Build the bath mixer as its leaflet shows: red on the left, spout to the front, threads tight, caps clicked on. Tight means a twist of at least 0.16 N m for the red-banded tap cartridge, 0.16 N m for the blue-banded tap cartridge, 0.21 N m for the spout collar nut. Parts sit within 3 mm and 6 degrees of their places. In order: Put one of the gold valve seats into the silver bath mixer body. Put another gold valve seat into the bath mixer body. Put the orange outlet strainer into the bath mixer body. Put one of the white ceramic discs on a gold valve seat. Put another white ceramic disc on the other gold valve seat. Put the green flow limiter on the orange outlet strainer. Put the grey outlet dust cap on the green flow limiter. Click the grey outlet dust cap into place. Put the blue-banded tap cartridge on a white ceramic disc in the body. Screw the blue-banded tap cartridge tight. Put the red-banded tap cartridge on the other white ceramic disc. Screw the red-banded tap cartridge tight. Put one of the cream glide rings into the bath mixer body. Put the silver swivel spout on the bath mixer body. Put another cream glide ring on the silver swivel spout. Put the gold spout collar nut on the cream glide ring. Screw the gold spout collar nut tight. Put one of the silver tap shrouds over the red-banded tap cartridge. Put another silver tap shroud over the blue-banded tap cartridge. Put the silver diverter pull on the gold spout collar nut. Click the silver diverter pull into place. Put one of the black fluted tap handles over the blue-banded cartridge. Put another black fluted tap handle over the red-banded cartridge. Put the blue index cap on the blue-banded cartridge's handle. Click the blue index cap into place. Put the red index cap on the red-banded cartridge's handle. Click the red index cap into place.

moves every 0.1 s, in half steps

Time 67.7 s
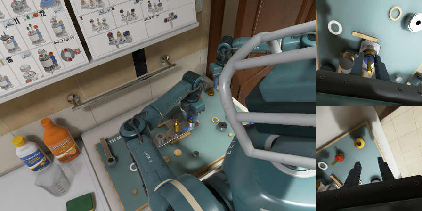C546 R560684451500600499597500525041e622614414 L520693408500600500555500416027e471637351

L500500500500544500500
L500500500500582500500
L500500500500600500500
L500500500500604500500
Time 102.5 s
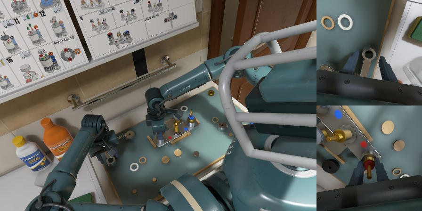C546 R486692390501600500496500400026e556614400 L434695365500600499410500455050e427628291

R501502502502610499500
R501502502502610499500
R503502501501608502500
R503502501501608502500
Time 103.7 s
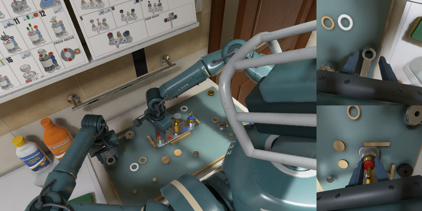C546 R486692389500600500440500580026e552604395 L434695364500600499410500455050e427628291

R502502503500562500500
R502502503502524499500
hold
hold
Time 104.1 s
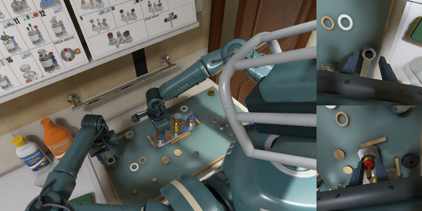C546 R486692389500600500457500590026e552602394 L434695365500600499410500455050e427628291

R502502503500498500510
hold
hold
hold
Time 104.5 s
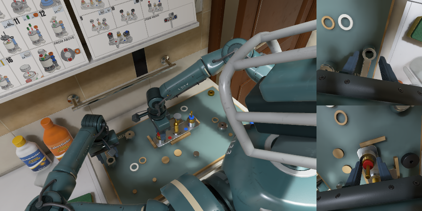C546 R486692390500600500456500590036e552603394 L434695365500600499410500455050e427628291

R499500498502492499500
R499500498500454500500
R499500498500414500500
R500500500500396500500
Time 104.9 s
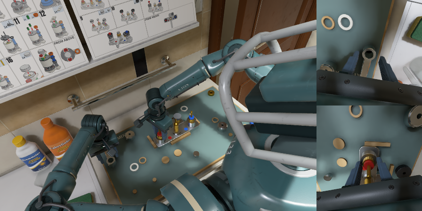C546 R486692390500600500422500563036e552604395 L434695365500600499410500455050e427628291

R499500498499392498500
R500500500499390498500
R500500500500392500500
R500500500500392500500
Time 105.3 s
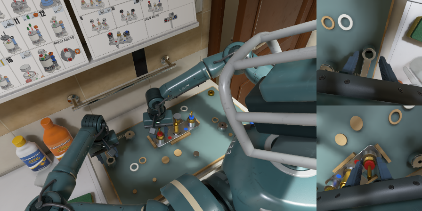C546 R486692390501600500401501485036e554608398 L434695365500600499410500455050e427628291

R500500500500392500500
R500500500500392500500
R500500500500390500500
R499500498500392500500e502508503
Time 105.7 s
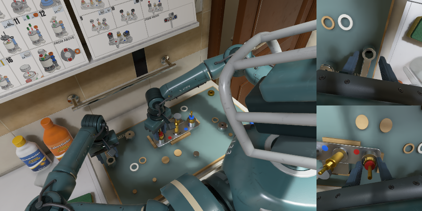C546 R486692390501600500443500418036e555612400 L434695365500600499410500455050e427628291

R500500500500392500500
R500498500500392500500
R500500500500392500500
R500500500500392500500
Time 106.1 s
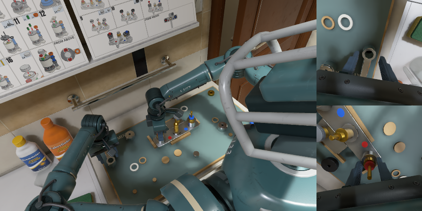C546 R486692390500600500521500402036e556614401 L434695365500600499410500455050e427628291

R500500500500392500500
R500500500500392500500
R500502500502390499500
R499500498502390499500
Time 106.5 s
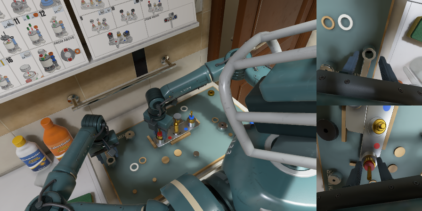C546 R486692390500600501586500450036e557617401 L434695365500600499410500455050e427628291

R499500498499392498500
R500500500499392498500
R501500502500392500500e501502502
R500500500500392500500
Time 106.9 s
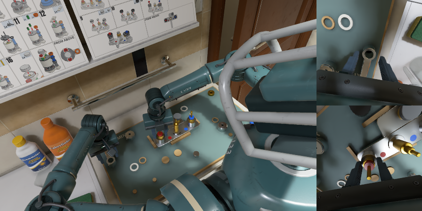C546 R486692390500600500596500528036e557619402 L434695365500600499410500455050e427628291

R500500500500392500500
R500500500500392500500
R500500500502392499500
R500500500502390499500
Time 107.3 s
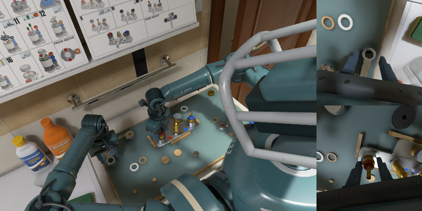C546 R486692390500600501545499590036e557620402 L434695365500600499410499455050e427628291

R500500500499398498500
R500500500500438500500
R500500500500478500500
hold
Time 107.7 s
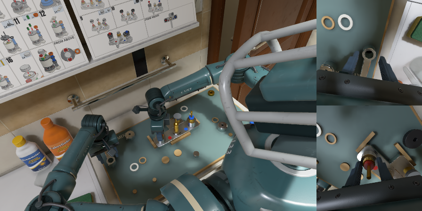C546 R486692390501600500507500600036e557621402 L434695365500600499410500455050e427628291

hold
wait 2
R500500500500500500463
hold
hold
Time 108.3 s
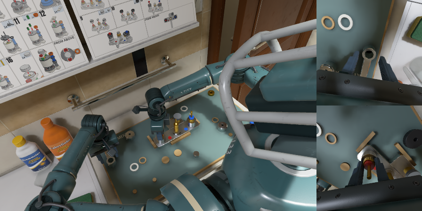C546 R486692390501600500507500600027e557621402 L434695365500600499410500455050e427628291

hold
R498500501500524500500
R498500501500566500500
R500500500501596502500
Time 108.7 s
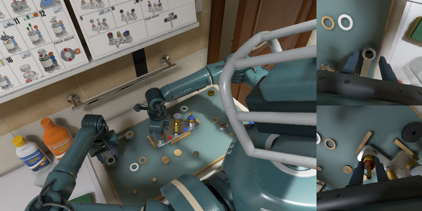C546 R486692390501600500530500595026e557621402 L434695365500600499410499455050e427628291

R500500500501606502500e499486498
R501500502500604500500
R499500503500604500500
R501500502500606500500
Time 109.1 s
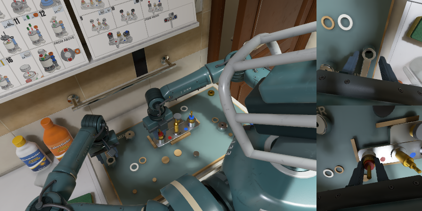C546 R486692389501600500589499546026e557619402 L434695365500600499411500455050e427629291

R501500502500606500500
R501500502500606500500
R501500502501606502500
R501500502501606502500
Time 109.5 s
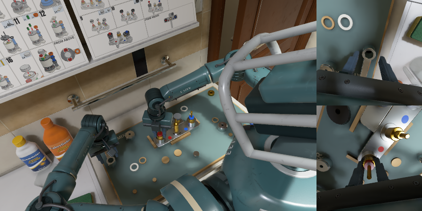C546 R486692389501600500595499469026e556618401 L434695365500600499411500455050e427629291

R501500502500606500500e495486496
R501500502501606502500
R501500502501606502500
R501500502500604500500
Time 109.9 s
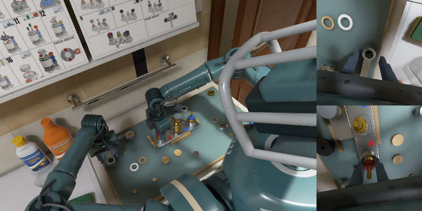C546 R486692389500600500544500410026e556615401 L434695365500600499411500455050e427628291

R501500502500606500500
R501500502500606500500
R501502502500606500500
R501502502500584500500
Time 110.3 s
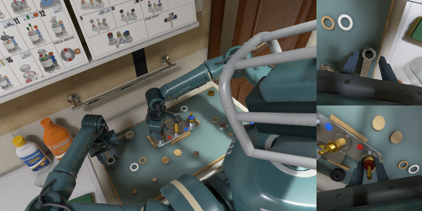C546 R486692390500600500468500405027e555614400 L434695365500600499410500455050e427628291

R501500502502542499500
R500500500502514499500
hold
hold
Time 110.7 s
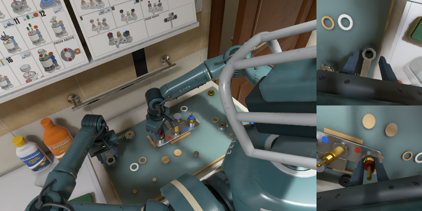C546 R486692390501600500451500413026e555613400 L434695365500600499410500455050e427628291

R500500500500502500523
hold
hold
hold
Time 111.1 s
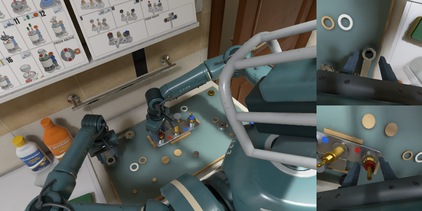C546 R486692390501600500451500413049e555613400 L434695365500600499410500455050e427628291

hold
hold
R500486500
R500462500
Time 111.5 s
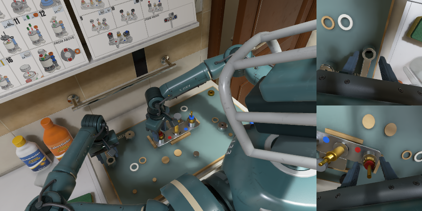C546 R486690390501600500450500413049e555612400 L434695365500600499410500455050e427628291

R501438502500480500500e509464499
R501420502500444500500e514460500
R510428515500420500500e521470508
R525454539500412500500
